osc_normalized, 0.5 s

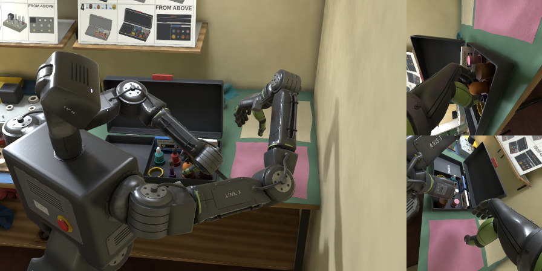R 558 -145 1019, 1 0 -100, 9 100 0, 59, tips 15 10 124, 21 84 125, 4 84 125, -12 85 122, -28 87 109. L 429 6 872, -17 65 -74, -97 -25 1, 27, tips 16 -25 124, 22 -68 126, 4 -65 124, -13 -60 122, -28 -62 109. Base. Camera -446 -770 1953, 60 49 -63, 60 -80 -4

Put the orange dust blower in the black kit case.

[0.001, 0.002, 0.000, 0.000, 0.000, 0.000, -0.23, 0.000, 0.000, 0.000, 0.000, 0.000, 0.000, 0.000, 0.000, 0.000, 0.000, 0.000, 0.000, 0.000, 0.000, 0.000, -0.002, 0.000, -0.001, 0.000, 0.000, 0.000, 0.76, 0.000, 0.000, 0.000, 0.000, 0.000, 0.000, 0.000, 0.000, 0.000, 0.000, 0.000, 0.000, 0.000, 0.000, 0.000, 0.000, 0.000, 0.000]
